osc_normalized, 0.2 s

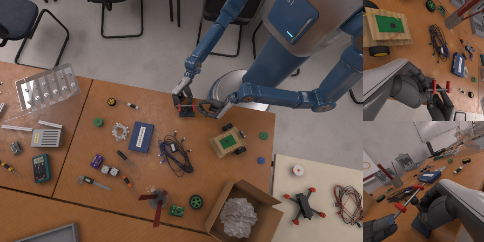R 635 -40 817, 20 84 -50, 97 -23 1, 7, tips 21 50 176, 33 77 178, 9 80 177, -15 61 80, -31 59 72. L 565 11 887, 54 -77 -34, -36 -58 73, 10, tips 22 -50 176, 33 -82 178, 9 -81 177, -14 -57 86, -30 -57 78. Camera 869 260 1977, -14 -21 -97, -83 55 0

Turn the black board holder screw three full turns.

[0.000, 0.000, 0.000, 0.000, 0.000, 0.000, 1.00, 0.000, 0.000, 0.000, 0.000, 0.000, 0.000, 0.000, 0.000, 0.000, 0.000, 0.000, 0.000, 0.000, 0.000, 0.000, -0.004, -0.006, 0.000, 0.348, -0.210, -0.001, 1.00, 0.000, -0.023, -0.009, -0.001, 0.008, -0.001, 0.001, 0.009, -0.004, -0.002, -0.004, -0.015, -0.003, -0.004, -0.013]
